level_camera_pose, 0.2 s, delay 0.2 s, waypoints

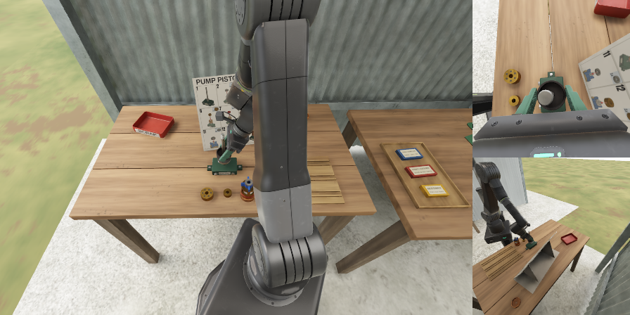R -49 619 525, -50 87 -2, -3 0 100, 56. Base. Head 26 51. Camera 1544, 0 78 63, 100 0 0
R488655381450587498497500600056 B500500500 E500500

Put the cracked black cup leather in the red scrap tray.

R488637381450586499497500600046 B500499500 E498499
